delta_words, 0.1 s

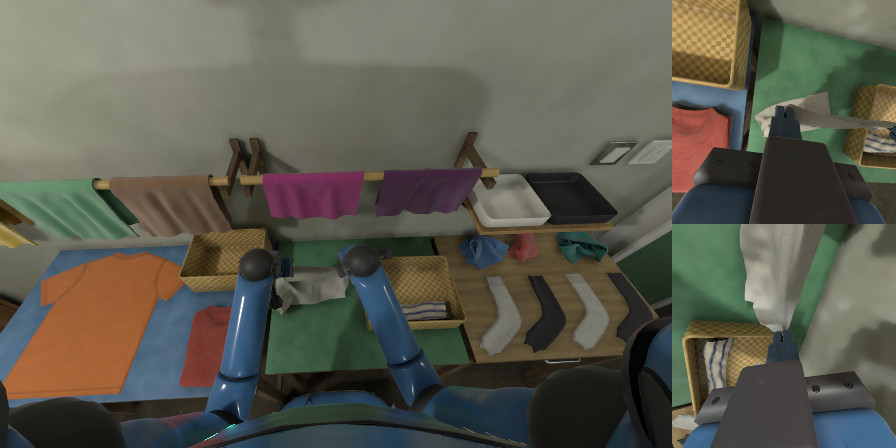R 37 696 385, -9 90 43, -46 -42 78, 2. L -160 696 375, 5 90 44, 100 -6 2, 2. Base. Head -3 52. Camera 1684, 0 78 62, 100 0 0

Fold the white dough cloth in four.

R right 1 down 20 near 16 tipnear 3 close 2 L right 1 down 20 near 17 tipnear 3 close 2 B500500500
